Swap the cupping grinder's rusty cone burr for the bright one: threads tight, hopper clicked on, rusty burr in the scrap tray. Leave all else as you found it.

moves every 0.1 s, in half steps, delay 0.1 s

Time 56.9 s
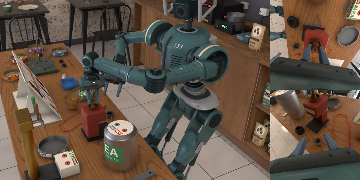C529 R471703599481557420403500523062e483667718 L455690555500600500405500469026e523643526

L498498501500618500500
L501500502500618500500
L501500502498618501500
L500500500498618501500
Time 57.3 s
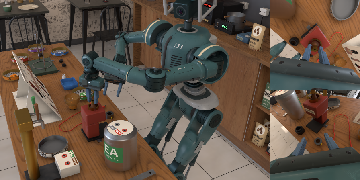C529 R471703599481557420403500523062e483667718 L454689555500600500413500550026e523642526

L500500500500618500500
L500502500500616500500
L500500500501616502500
L500500500501618502500
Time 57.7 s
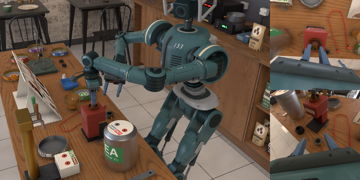C529 R471703599481557420403500523062e483667718 L454690555500600500479500598026e523641526

L500500500500618500500
L500500500498618501500
L500500500498618501500
L500500500500618500500
